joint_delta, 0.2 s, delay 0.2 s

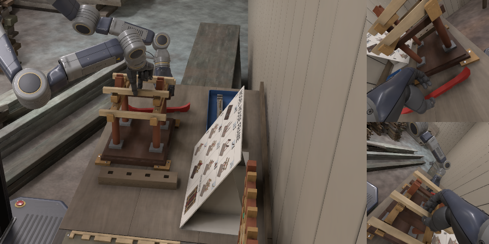R joints 29 58 -62 72 81 -82 -57, 522 -68 248, 1 0 -100, 1 100 0, 9, tips 14 34 124, 24 58 126, 6 58 125, -10 43 56, -22 42 51. L joints 30 46 -48 36 72 -70 -91, 557 218 45, 0 0 -100, -25 97 0, 29, tips 14 -25 124, 23 -69 125, 6 -69 125, -10 -40 66, -21 -39 60. Torso joints 703. Base. Camera 811 -1498 1026, -8 85 -52, 99 11 3

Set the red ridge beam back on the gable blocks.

R500484496490491513484491t501511497i499494498m500494497r500500500l500500500 L471501519429518530444501t500500500i500501500m500501500r500500499l499500499 B500500500
